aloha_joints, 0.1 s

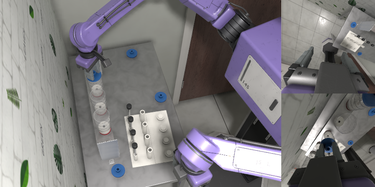R joints 134 43 31 77 -26 -90 95, 573 -382 1069, 0 0 -100, -83 -56 0, 28. L joints 147 26 46 93 -12 -97 72, 493 144 1184, 0 0 -100, 0 -100 0, 94. Torso joints 793. Base. Camera 719 317 2020, -24 -48 -85, -90 44 0
[2.565, 0.456, 0.799, 1.627, -0.201, -1.693, 1.257, 1.00, 2.335, 0.745, 0.537, 1.340, -0.456, -1.569, 1.653, 0.30, 0.793, 0.000, 0.000, 0.000]

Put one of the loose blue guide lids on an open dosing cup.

[2.567, 0.457, 0.798, 1.630, -0.201, -1.693, 1.257, 1.00, 2.361, 0.741, 0.545, 1.329, -0.430, -1.616, 1.669, 0.30, 0.793, 0.000, 0.000, 0.000]
